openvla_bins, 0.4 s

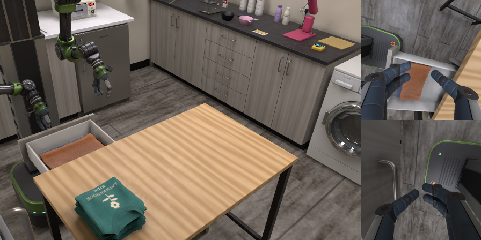R -740 42 1874, 12 90 43, -79 -17 59, 6, tips 0 -12 145, 12 11 146, -12 11 147. L -402 -138 1777, 3 88 47, 80 26 -55, 39, tips 0 28 145, 12 -27 147, -12 -27 146. Base. Camera 1851, 5 -83 -56

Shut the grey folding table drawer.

130 136 132 126 129 126 12 128 128 128 128 128 128 128 128 128 130 122 133 127 128 127 78 128 128 128 128 128 128 128 128 128 128 128 128
